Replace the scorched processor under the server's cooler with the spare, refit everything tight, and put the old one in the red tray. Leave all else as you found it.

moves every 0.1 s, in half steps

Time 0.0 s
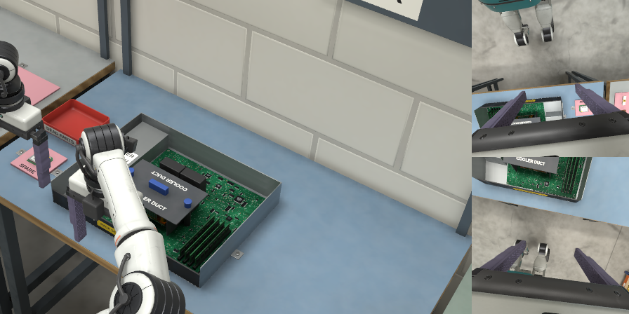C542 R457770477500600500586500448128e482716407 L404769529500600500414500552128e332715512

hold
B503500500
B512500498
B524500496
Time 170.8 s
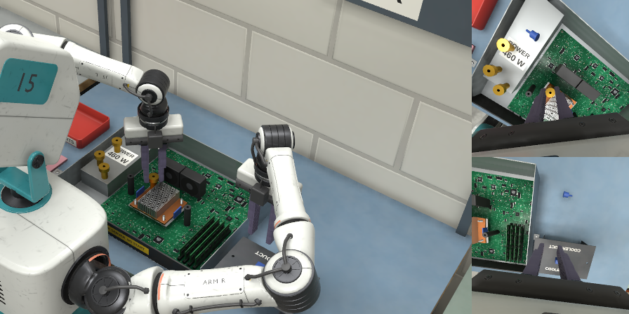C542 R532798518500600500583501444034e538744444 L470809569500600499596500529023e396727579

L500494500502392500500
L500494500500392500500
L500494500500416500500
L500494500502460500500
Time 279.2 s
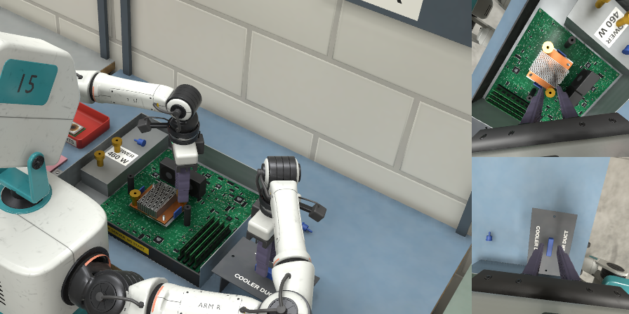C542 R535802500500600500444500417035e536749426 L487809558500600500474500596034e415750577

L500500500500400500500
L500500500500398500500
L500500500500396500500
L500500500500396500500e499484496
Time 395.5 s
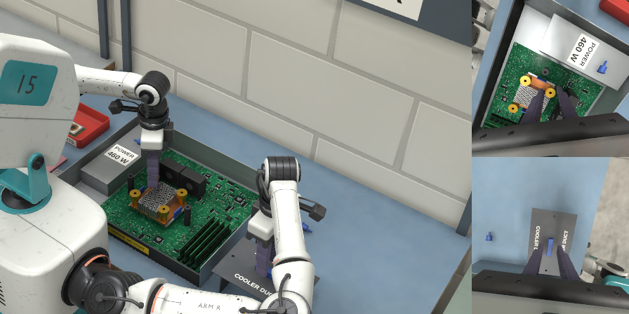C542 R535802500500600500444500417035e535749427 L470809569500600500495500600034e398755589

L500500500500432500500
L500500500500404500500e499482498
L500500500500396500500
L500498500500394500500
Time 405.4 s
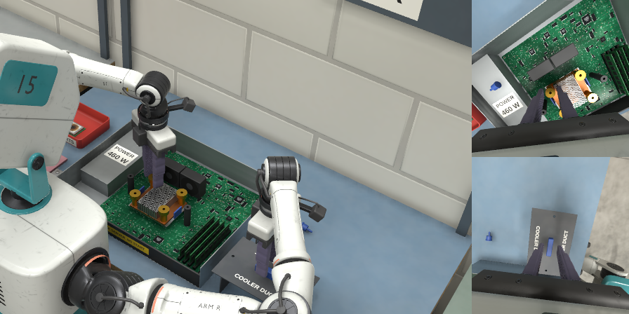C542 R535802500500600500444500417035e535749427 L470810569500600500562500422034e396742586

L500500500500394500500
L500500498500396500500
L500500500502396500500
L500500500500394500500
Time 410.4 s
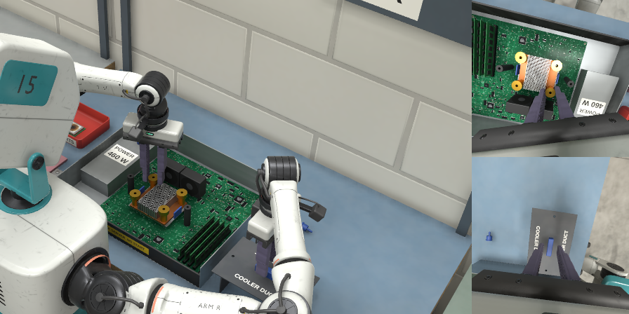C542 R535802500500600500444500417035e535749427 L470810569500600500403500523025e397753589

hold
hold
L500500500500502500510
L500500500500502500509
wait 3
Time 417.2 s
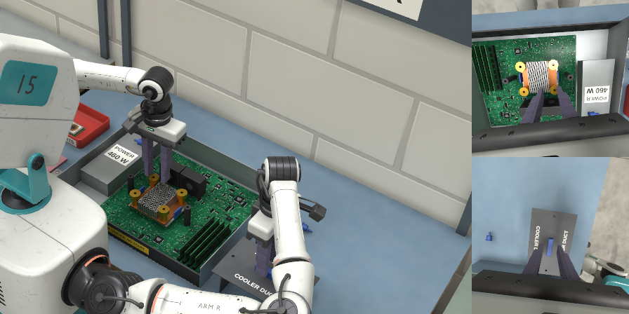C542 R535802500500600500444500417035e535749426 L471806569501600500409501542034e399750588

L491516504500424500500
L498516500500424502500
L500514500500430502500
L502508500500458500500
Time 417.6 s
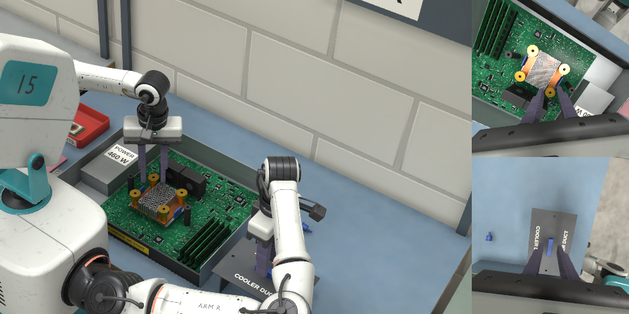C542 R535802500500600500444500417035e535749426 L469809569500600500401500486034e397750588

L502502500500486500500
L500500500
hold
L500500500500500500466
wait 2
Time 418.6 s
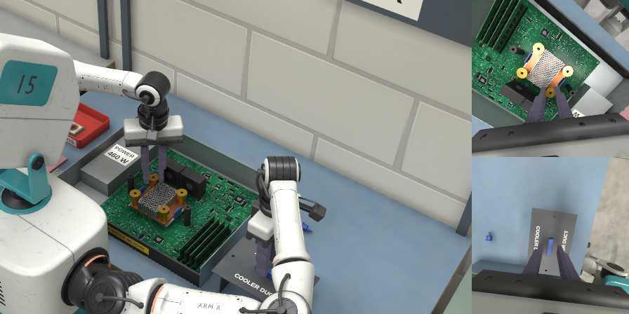C542 R535802500500600500444500417035e535749427 L470810569500600500402500480023e397750588

L500500500500538500500
L500500500500574500500
L500500500500592500500
L500500500500596500500
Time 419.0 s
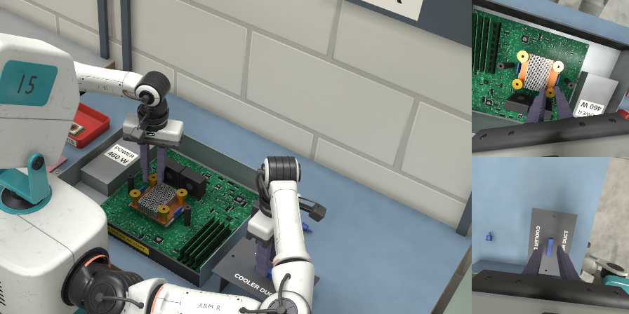C542 R535802500500600500444500417035e536749427 L470810569500600500403500525023e398752589

L500500500500596500500
L500500498500596500500e500502500
L500500498500598500500
L500502500500598500500
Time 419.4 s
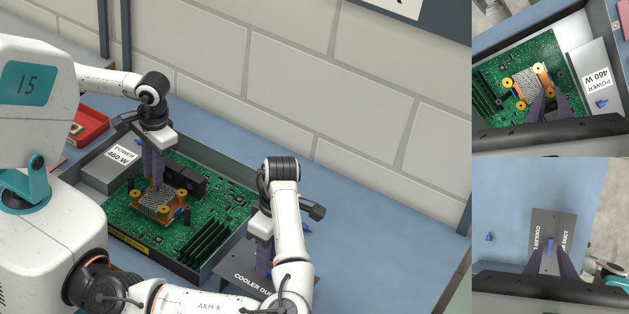C542 R535802500500600500444500417035e535749427 L469810569500600500443500582025e398753589

L502502500500596500500
L500502498500588500500
L500500498500554500500
L500500498500522500500
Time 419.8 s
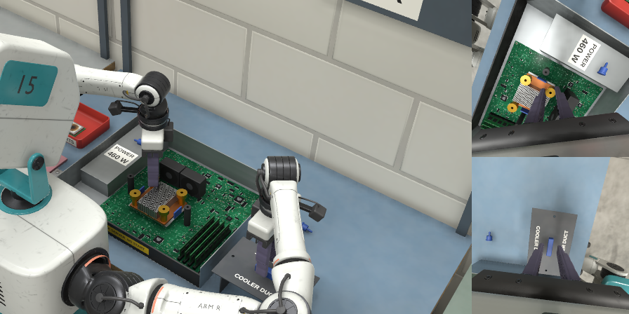C542 R535802500500600500444500417035e535749427 L470810569500600500497500600024e398755589

hold
hold
L500500498500504500510
hold
hold
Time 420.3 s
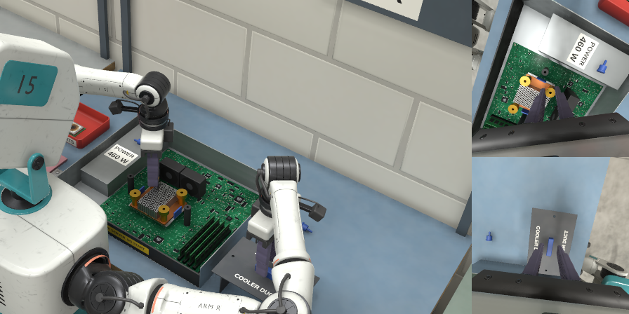C542 R535802500500600500444500417035e535749427 L470810569500600500499500600030e398755589

hold
hold
hold
hold
L500486502500472500500
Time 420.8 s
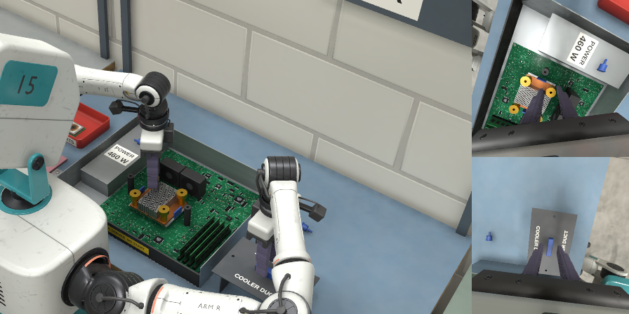C542 R535802500500600500444500417035e535749427 L470810569500600500500500600034e398755589

L498472500500442500500
L488474482500434500500
L476484465500436500500
L472494458500434500500
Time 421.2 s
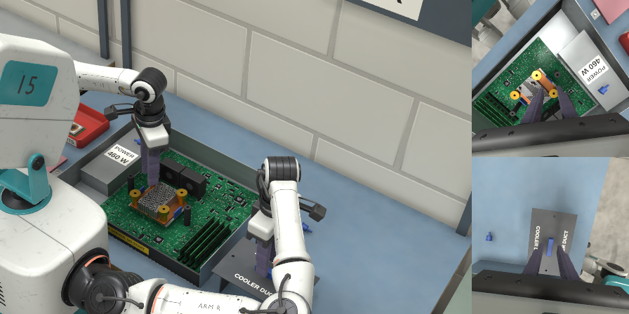C542 R535802500500600500444500417035e535749427 L467805565500600500455500590034e397752589

L470500455500434500500e485482502
L472506458498434500500
L475510462498434500500
L485514478498434500500
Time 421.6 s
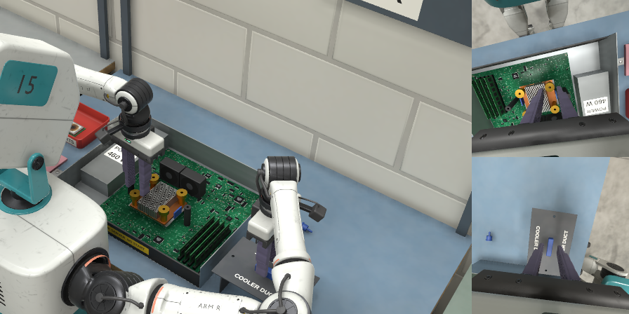C542 R535802500500600500444500417035e535749427 L461806556501600500417500556034e394749589

L494516492500434502500
L500516500500434502500
L502514500498440500500
L500510500498464500500
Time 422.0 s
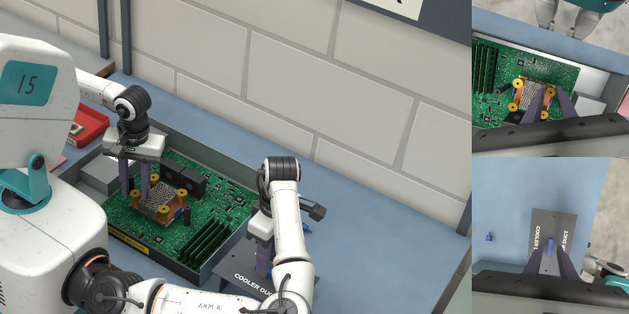C542 R535802500500600500444500417035e535749427 L460809555500600500401500510034e394748589

L500504500500488500500
hold
hold
L500500500500500500466
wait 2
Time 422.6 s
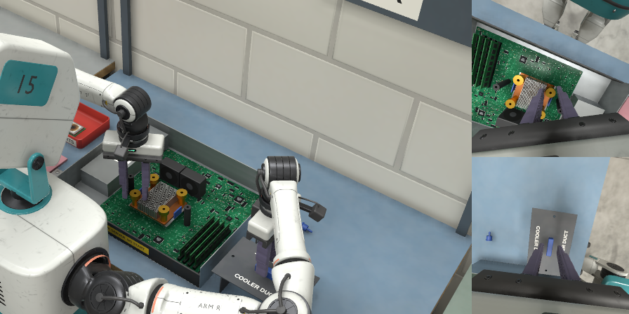C542 R535802500500600500444500417035e535749427 L460810555500600500400500505034e394749589

hold
hold
hold
L500500500500508500500
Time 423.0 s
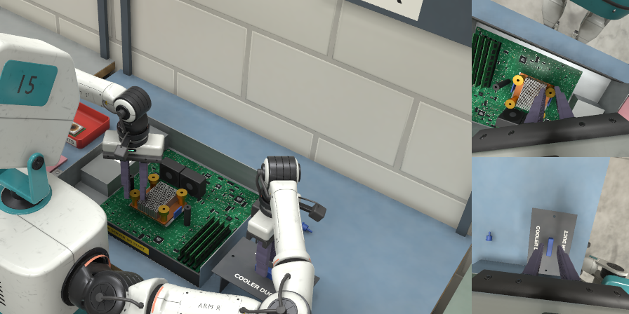C542 R535802500500600500444500417035e535749427 L460810555500600500400500505025e394749589

L500500500500542500500
L500500500500572500500
L500500500500566500500
L500500500500546500500e500500500
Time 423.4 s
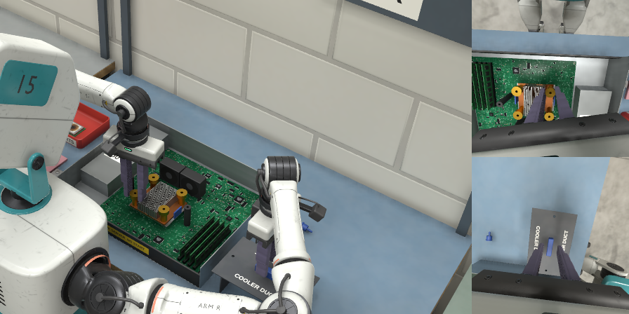C542 R535802500500600500444500417035e535749427 L460810555500600500410500543024e394751590

L500500500500534500500
L500500500500530500500
L500500500500534500500
L500500500500490500500
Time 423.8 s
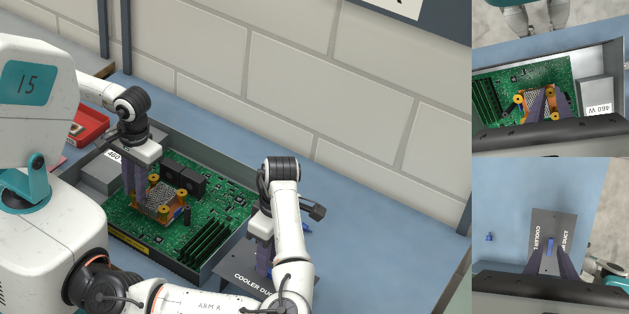C542 R535802500500600500444500417035e535749427 L460810555500600500422500563024e394751590

hold
hold
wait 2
L500500500500500500511
hold
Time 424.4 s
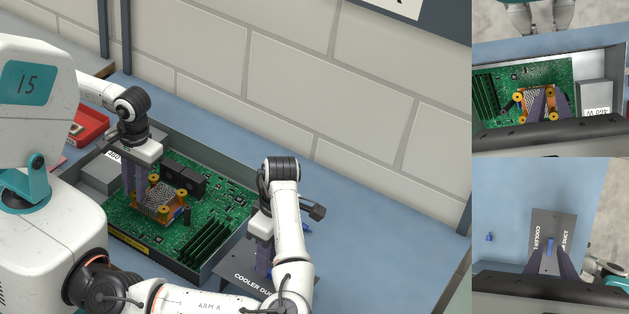C542 R535802500500600500444500417035e535749427 L460810555500600500416500554023e394751590

hold
hold
hold
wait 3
R500514502 L500484500
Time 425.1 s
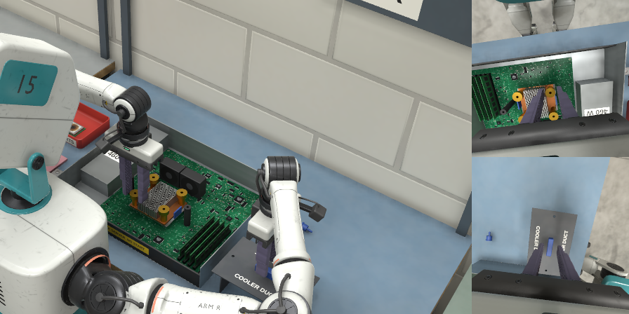C542 R535802500500600500444500417035e535749427 L460809555500600500416500554034e394751590

R500528502 L500468500
R500528500 L500462500
R500520500 L500462500
R500510502 L500462500
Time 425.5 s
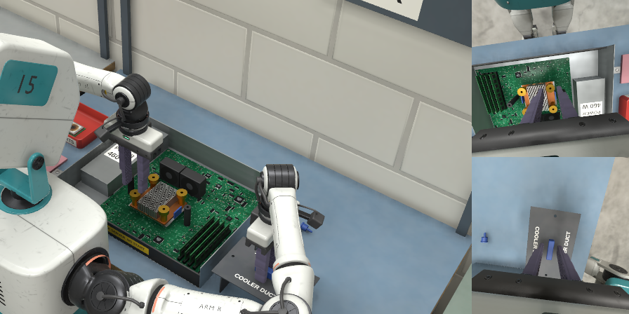C542 R535808501500600500444500417035e536751426 L460801555500600500416500554034e394747589

L500466500
L500480500
hold
L500500500
hold
R500500498500500500465
hold
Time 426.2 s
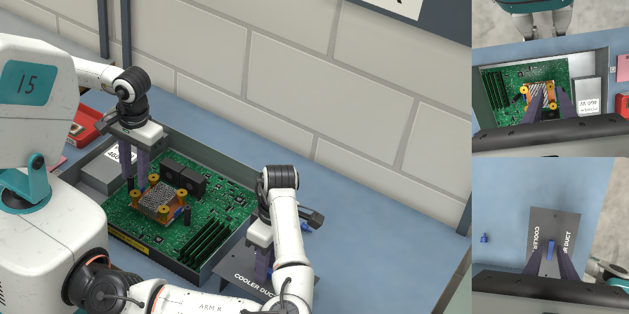C542 R535808500500600500444500417035e536751426 L460797555500600500416500554034e394745588

R500500500
hold
hold
hold
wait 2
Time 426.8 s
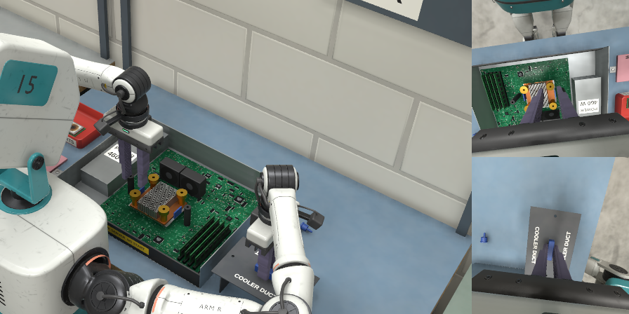C542 R535808500500600500444500417013e536751426 L460797555500600500416500554034e394745588

R500486500 L492500523500474500500
R500470500 L484498547500450500500
R500456502 L476498568500444500500
R500446500 L472498577500442500500e449494514
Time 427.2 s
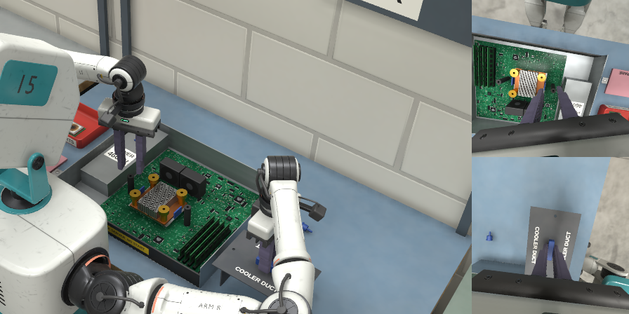C542 R535801501500600500444500417013e536749427 L456797567500600500402500522034e388745590

R500440500 L470498583500442500500
R497438503 L470496583500444500500
R481446518 L470498583502444500500
R462458534e493456533 L470498583502444500500
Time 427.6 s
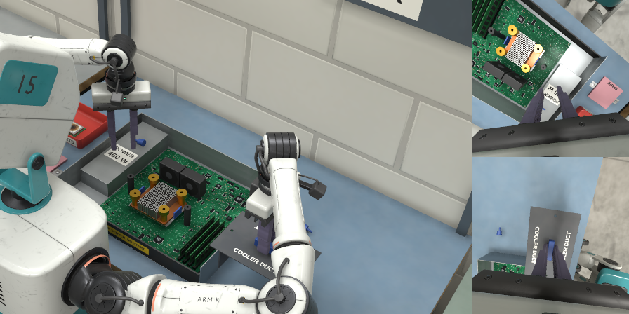C542 R532788503500600500444500417013e535744430 L450797585500600500403500477034e378745593

R446478550 L470498583500444500500
R435492562 L471498579500442500500
R428500564 L476500568502442500500
R427502566e487462567 L482498553502444500500
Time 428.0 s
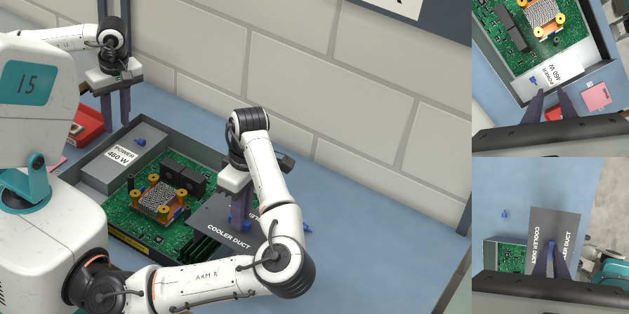C542 R517786517501600499444500417013e534734443 L444796602500600499422500437034e371745594

R427500566e482460570 L488498538502444500500
R427500566e479466573 L491500527502448500500
R427500566e475470574 L494500515500468498500
R429500566e470474575
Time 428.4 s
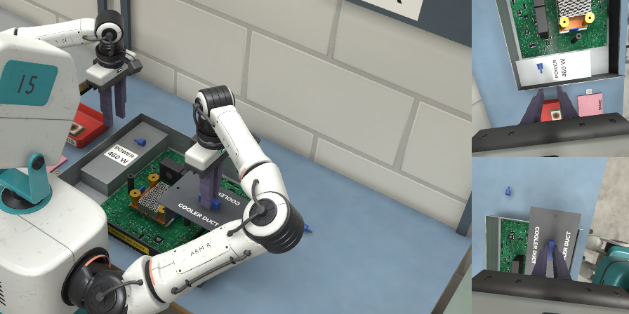C542 R501787532501600499444500417013e529726460 L442796607500600500445500416034e370745594

R429498566e466478576
R428500564e462480575 L502500499
R427500566e458484574
R430500565e454488573
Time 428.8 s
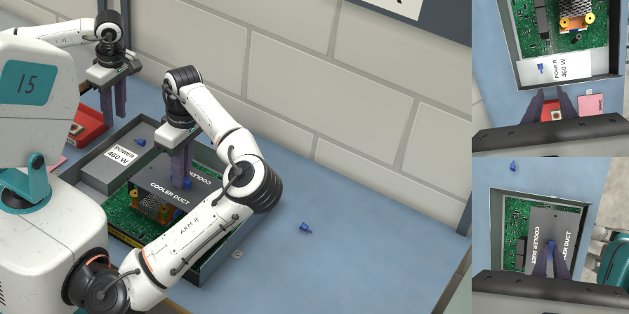C542 R485787546500600499444500417013e520721478 L442796607501600500445500417034e370745594

R438502556e457494561
R451502545e463498548
R465506532
R476510523
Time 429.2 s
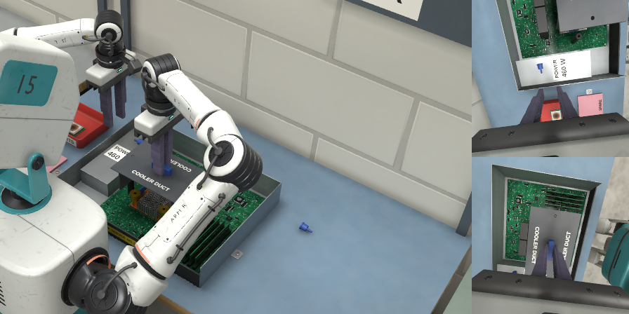C542 R475788555500600499444500417013e512721489 L442796607500600500445500417034e370745594

R486514513
R495514505
R500510500
hold
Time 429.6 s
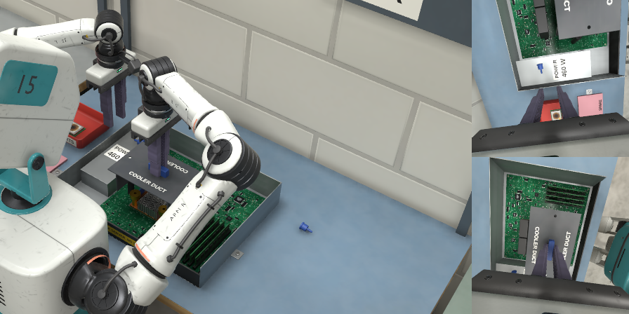C542 R474790557500600500444500417013e511722492 L442796607501600500445500417034e370745594

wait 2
R500502500
R500504498
R500508498
R500510500
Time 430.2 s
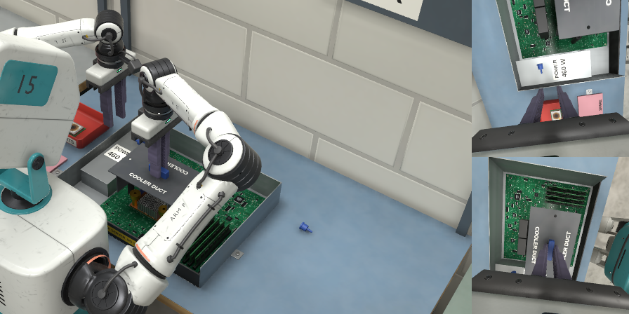C542 R474792556500600500444500417013e511722491 L442796607501600500445500417034e370745594

R500510500
R500508500
R500504500
hold
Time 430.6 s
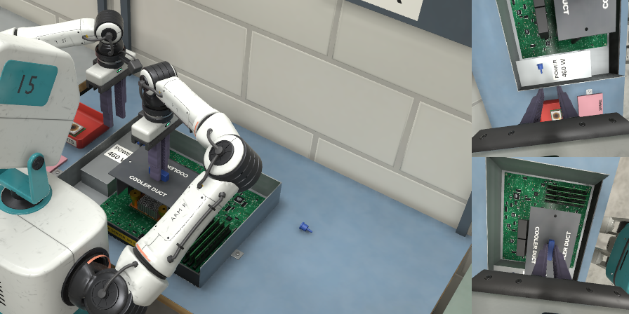C542 R474793557500600500444500417013e512723492 L442796607501600500445500417034e370745594

hold
R500510500
R500520500
R500528500
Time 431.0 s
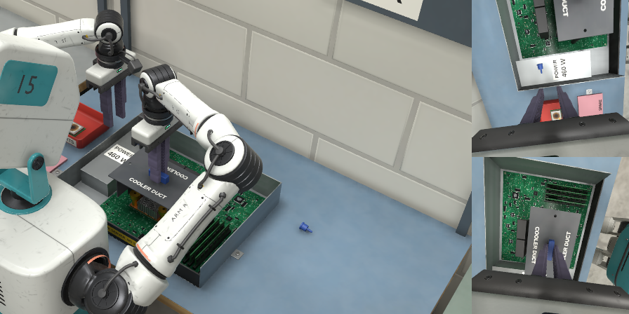C542 R474796557500600500444500417013e512724492 L442796607501600500445500417034e370745594

R500530500
R500526500
R500522500
R500518500
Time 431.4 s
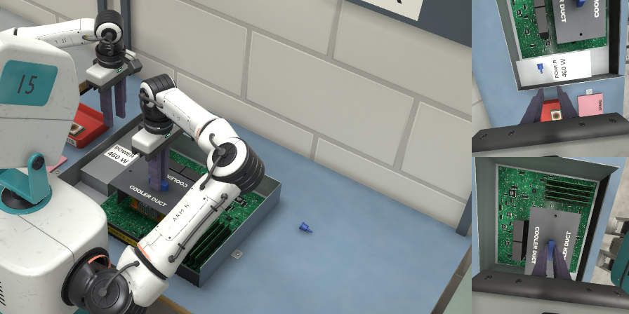C542 R474802557500600500444500417013e513726493 L442796607501600500445500417034e370745594

R500514500
R500510500
R500508500
hold
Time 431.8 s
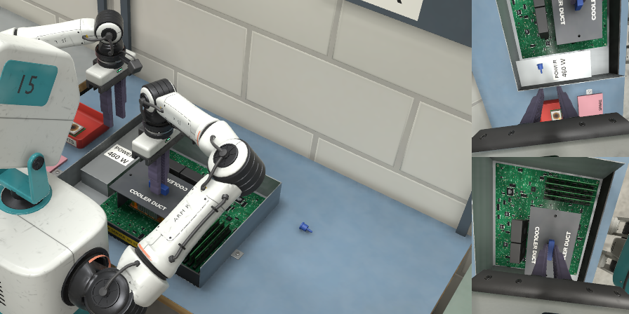C542 R474804557500600500444500417013e513727494 L442796607501600500445500417034e370745594

hold
R500502498500500500521 L500500500
hold
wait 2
R500502500
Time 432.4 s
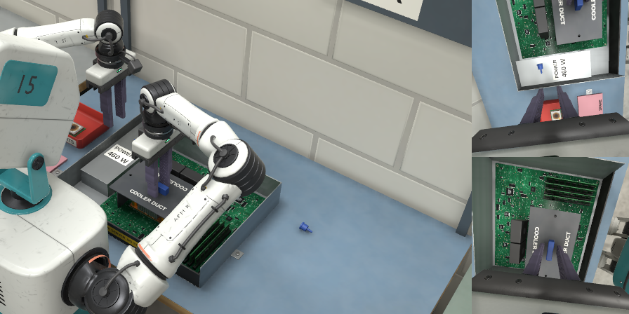C542 R474805556500600500444500417034e514727494 L442796607501600500445500417034e370745594

hold
hold
hold
R500480500e493486496 L500500500500500502497
R504462499500500500497
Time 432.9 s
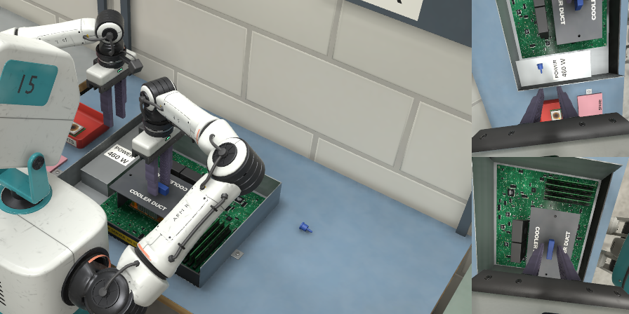C542 R474802556500600500444500417034e513726493 L443796607500600500444500417034e370745594

R528460497497500497500
R555468496496500493500
R581480492494500490500
R598492490494500490500 L502500499502500500500
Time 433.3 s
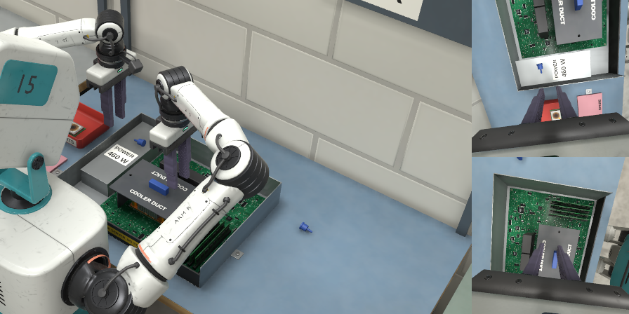C542 R488796555505600497444500417034e515724490 L442796607500600500445500417031e370745594

R606500490494500492500 L520500495510500511500
R606502490494500490500e520506480 L540498488515500522500e582472480
R606500488494500490500 L561500479516500527500e611460462
R606498490494500490500 L570502477518500525500e621460446
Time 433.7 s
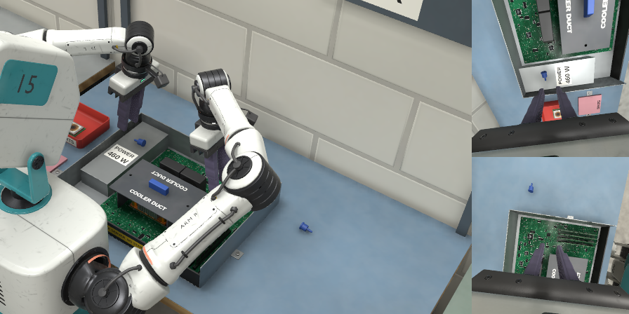C542 R511796552511599492444500417031e520727485 L453796603484598510445499417031e386740589

R604500490494502490500 L558516482518500525500e611476444
R604498490495500488500 L540526490519500523500
R604498490495500488500 L520526495511500513500
R604500490494500490500 L507522498
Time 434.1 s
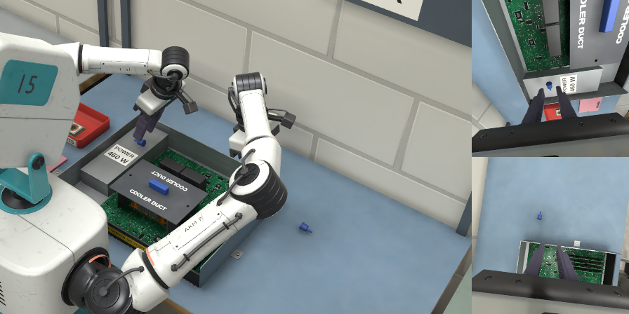C542 R535796550518598487444500417031e523730483 L460801601470593520445500417031e405738579

R603500491494500490500 L500518502500500500500
R601506491494500490500 L500516502
R585534491494500490500 L500510500
R564560494495500488500
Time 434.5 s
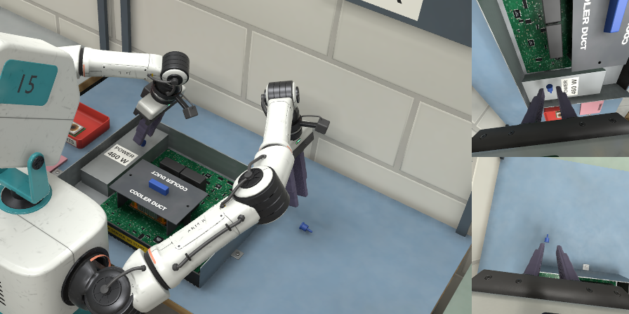C542 R555801548524595483444500417031e525735485 L460804601470593520445500417031e406739580

R536568497495500488500
R513564499494500490500e501520513
R502544500e498510510
R500524502
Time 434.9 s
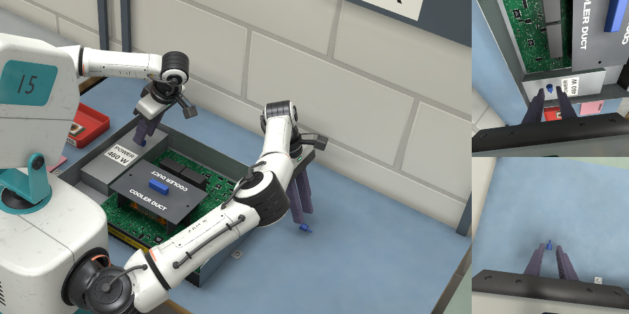C542 R559812547530593480444500417031e526739488 L460804601470593520445500417031e405740580

R498518500
R498516500
R500510500
hold
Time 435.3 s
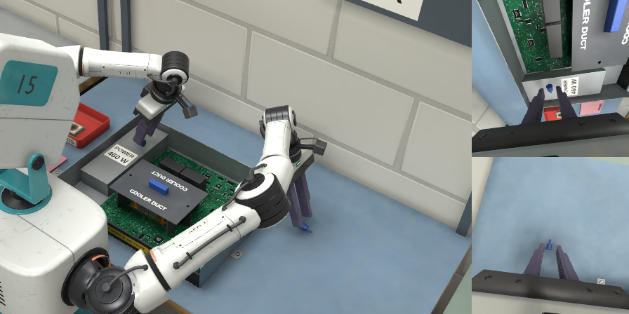C542 R559815547530593480444500417031e526741488 L460804601470593520445500417031e405740580

hold
hold
R500508502 L500508500
R500516502 L500518500
R500520502 L500522500
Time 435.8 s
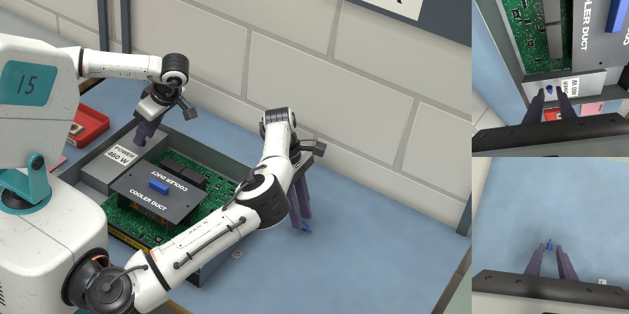C542 R559817547530593480444500417031e526742488 L460806601470593520445500417031e405740580

R500520500 L500520500
R500518500 L500516500
R500514500 L500514500
hold
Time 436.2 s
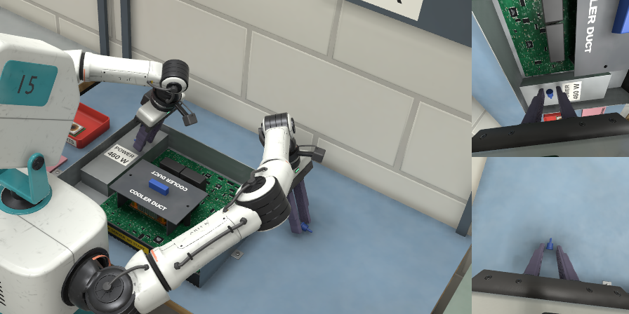C542 R558821547530593480444500417031e527743488 L460809601470593520445500417031e405742581

R500502500
hold
hold
R500500500500500500469 L500500500500500500469
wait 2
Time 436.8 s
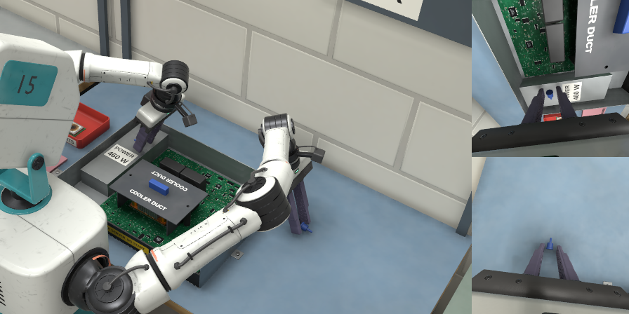C542 R558821547530593480444500417031e527743488 L460810601470593520445500417025e405742581

hold
hold
hold
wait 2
R500494500 L500494500
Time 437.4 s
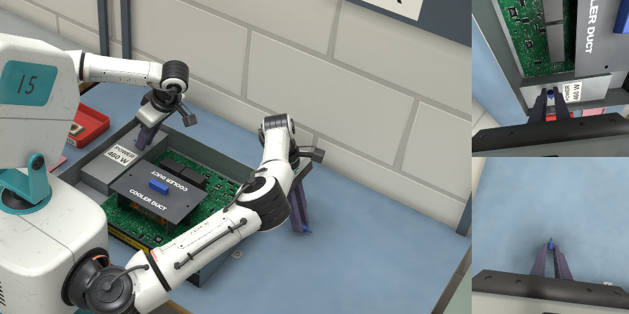C542 R558821547530593480444500417017e527743488 L460810601470593520445500417017e405742581

R500486500 L500486500
R500482500 L500482500
R500480500501500502500 L500484500499500498500
R498466501507500512500 L505480497493500488500
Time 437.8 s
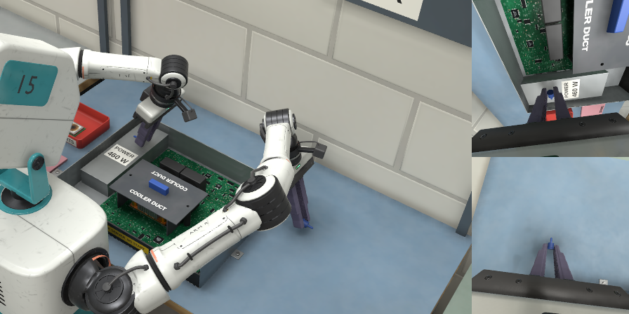C542 R558817548528594481444500417017e527742488 L460806601472594519445500417017e405741581

R493446504515500522500 L507474496485500478500
R491438504520500528500 L506470493480500472500
R490438506520500528500 L507472489481500470500
R483440504517500529500 L504474485481500470500
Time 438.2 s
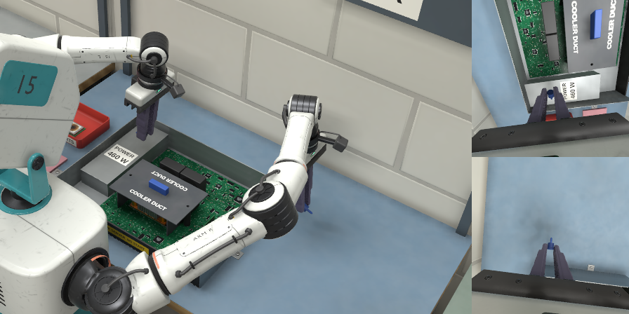C542 R556803549508600495444500417017e529739481 L462800599493600506445501417017e394739586

R468444502517500529500 L501476480480500472500
R451462500518500527500 L499482473480500472500
R436482498518500527500 L498488468480500472500
R430494499519500530500e520506445 L496494468480500472500e433516518
